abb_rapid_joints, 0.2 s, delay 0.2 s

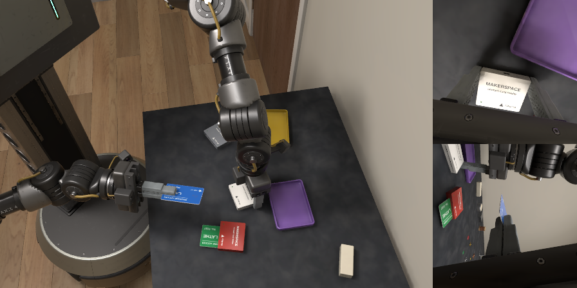R joints 10 20 -58 113 32 -19 80, 516 -34 134, 89 45 1, -16 30 94, 0. L joints 86 2 -125 55 -58 16 23, 625 130 13, 0 0 -100, 82 -57 0, 70. Torso joints 763. Camera 894 -314 955, -37 44 -82, 80 60 -4
T_ROB_R: MoveAbsJ [9.9,20.2,-58.1,113.4,31.7,-19.3,80.2], vmax, fine, tool0;
T_ROB_R: g_MoveTo 0.0;
T_ROB_L: MoveAbsJ [86.3,2.4,-125.5,54.6,-57.8,16.2,23.1], vmax, fine, tool0;
T_ROB_L: g_MoveTo 69.6;
Set_torso [763.2];

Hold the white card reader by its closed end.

T_ROB_R: MoveAbsJ [10.0,21.6,-58.0,114.4,30.1,-19.6,83.1], vmax, fine, tool0;
T_ROB_L: MoveAbsJ [87.7,3.0,-124.7,56.6,-58.8,16.0,23.8], vmax, fine, tool0;
T_ROB_L: g_MoveTo 59.5;
